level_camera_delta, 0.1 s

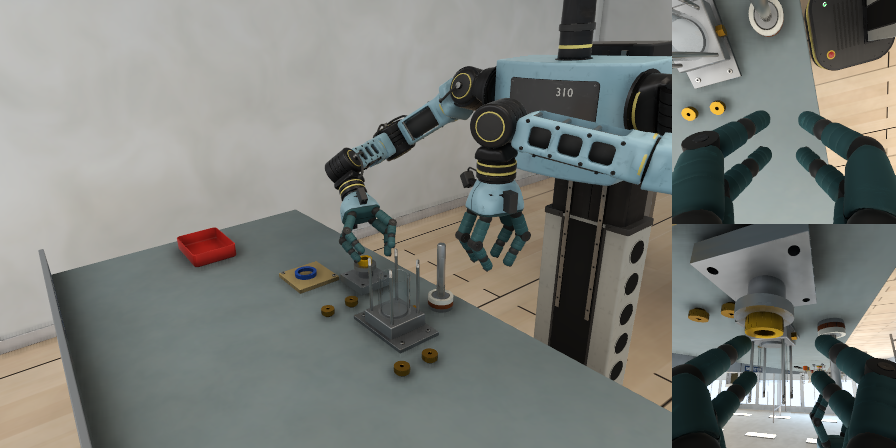R 52 441 955, 24 62 -75, 95 0 30, 53, tips 18 -35 131, 19 34 131, -19 33 131, -19 -33 131. L 235 373 755, 0 100 0, 95 0 30, 23, tips 18 20 131, 19 -19 131, -19 -19 131, -19 19 131. Base. Camera 530, -2 37 93, 100 6 0

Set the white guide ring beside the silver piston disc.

R558489483500499500503t500499500i500502500m500503501r500497500 L500500500500500500501t500500500i500500500m500500500r500500500 B500500500
